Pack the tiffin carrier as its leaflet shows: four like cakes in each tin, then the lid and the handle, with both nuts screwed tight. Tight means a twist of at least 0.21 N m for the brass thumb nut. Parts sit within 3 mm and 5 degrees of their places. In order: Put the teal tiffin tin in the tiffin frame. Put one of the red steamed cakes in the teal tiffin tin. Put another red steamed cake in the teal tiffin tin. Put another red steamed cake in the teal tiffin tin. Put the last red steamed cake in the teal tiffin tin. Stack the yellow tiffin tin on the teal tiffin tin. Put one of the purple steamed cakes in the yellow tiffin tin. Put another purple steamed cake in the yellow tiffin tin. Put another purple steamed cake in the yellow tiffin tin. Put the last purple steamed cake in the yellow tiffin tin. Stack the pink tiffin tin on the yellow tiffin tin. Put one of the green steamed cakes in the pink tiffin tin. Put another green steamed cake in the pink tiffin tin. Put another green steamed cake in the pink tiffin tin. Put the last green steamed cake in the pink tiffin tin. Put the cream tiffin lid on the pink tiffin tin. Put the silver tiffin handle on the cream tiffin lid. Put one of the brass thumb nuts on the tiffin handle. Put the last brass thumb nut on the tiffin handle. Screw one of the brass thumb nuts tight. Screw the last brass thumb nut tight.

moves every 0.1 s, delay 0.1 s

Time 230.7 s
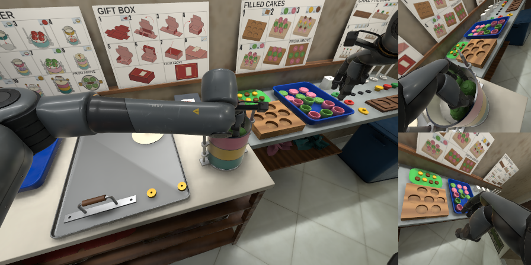C543 R602562361500600500538500592042t517518624i526576625m506576625r487540567e622526253 L531594348517598492470497405024t517481623i526426625m506456568r487459561e427545301 E493543

hold
hold
hold
L500500500t500498500i500502500
Lt500499500i500501500
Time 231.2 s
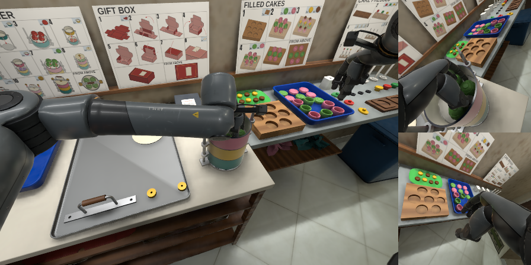C543 R602562361500600500538500592042t517518624i526576625m506576625r487540567e622526254 L530595348517598492470497405024t517481623i526426625m506456568r487459561e427546301 E493543

Lt500501500i500499500
Lt500502500i500498500
Lt500503500i500498500
Lt500503500i500497500
hold
Lm500500503r500501503
Lm500500505r500501504
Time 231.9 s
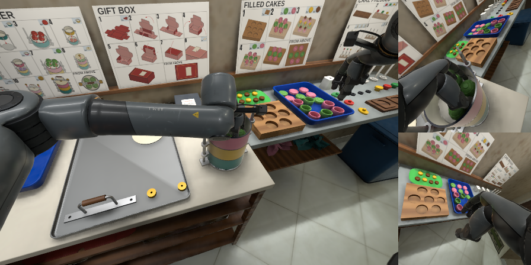C543 R602562361500600500538500592042t517518624i526576625m506576625r487540567e622526254 L530595348517598492470498405029t516485623i526423625m506456568r487459561e427546301 E493543

Lm500500505r500501504
Lt500501500m500500504r500500503
Lr500500502
hold
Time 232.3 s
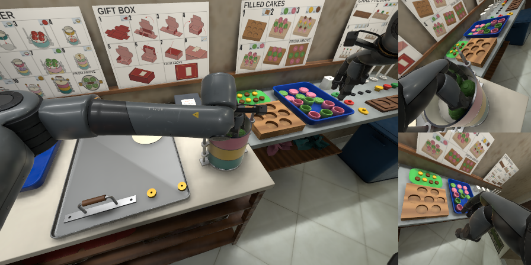C543 R602562361500600500538500592042t517518624i526576625m506576625r487540567e622526254 L530595348517598492470498405030t516486623i526422625m506456574r487460566e427546301 E493543

Lr500500501
hold
L500488500
L500468500
L500453499e501477498
L500448498e502473497
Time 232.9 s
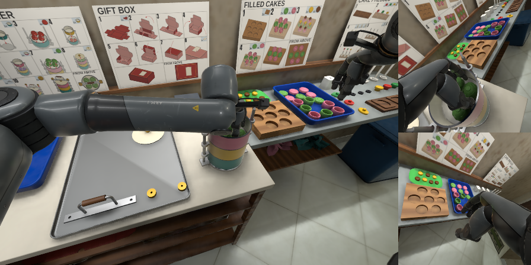C543 R602562360500600500538500592042t517518624i526576625m506576625r487540567e622526253 L531589348517598492470498405031t516486623i526422625m506456574r487460567e427543301 E493543

L493450498500499501500e498474495
L480456499500496502500e489478492
L466469498500493502500e479484489
L454487497500490503500e470490486
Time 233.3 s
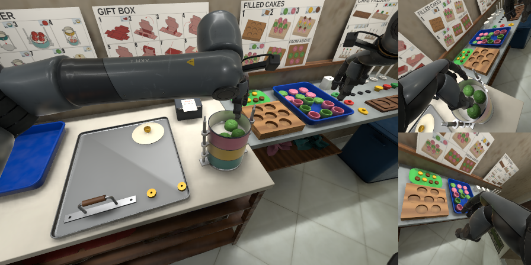C543 R602562361500600500538500592042t517518624i526576625m506576625r487540567e621526254 L527568347516598493472498404031t516486623i526422625m506456574r487460567e425532299 E493543

L448499497500489504500
L446505498500488504500
L446506498500488504500
L447506497500488505500
